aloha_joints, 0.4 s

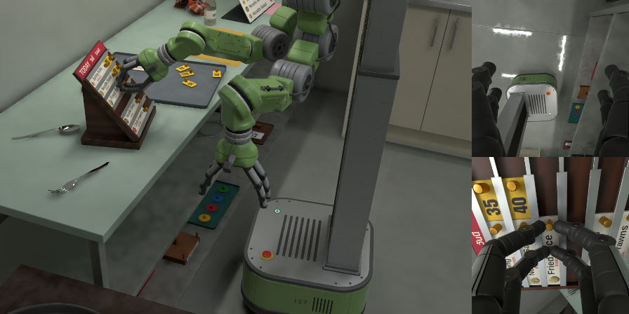R joints -53 28 13 72 118 89 20, 590 234 146, 78 9 -61, -61 -2 -79, 8, tips 19 -13 146, 18 12 146, -18 6 147, -18 -8 146. L joints 75 -21 81 54 119 149 -140, 186 583 90, 0 0 -100, 100 -8 0, 126, tips 18 74 147, 18 -74 147, -18 -74 147, -18 74 147. Torso joints 649. Base. Camera -12 1671 927, 15 -82 -56, -98 -21 4
[1.305, -0.370, 1.408, 0.938, 2.084, 2.594, -2.443, 1.00, 0.018, 0.074, 0.147, 0.018, -0.074, 0.147, -0.018, -0.074, 0.147, -0.018, 0.074, 0.147, -0.918, 0.494, 0.223, 1.255, 2.054, 1.550, 0.350, 0.07, 0.019, -0.013, 0.146, 0.018, 0.012, 0.146, -0.018, 0.006, 0.147, -0.018, -0.008, 0.146, 0.649, 0.000, 0.000, 0.000]

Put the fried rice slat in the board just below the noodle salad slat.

[1.305, -0.370, 1.408, 0.938, 2.084, 2.594, -2.443, 1.00, 0.018, 0.074, 0.147, 0.018, -0.074, 0.147, -0.018, -0.074, 0.147, -0.018, 0.074, 0.147, -0.932, 0.462, 0.252, 1.294, 2.034, 1.608, 0.312, 0.22, 0.019, -0.024, 0.146, 0.018, 0.022, 0.146, -0.018, 0.022, 0.147, -0.018, -0.022, 0.146, 0.649, 0.000, 0.000, 0.000]
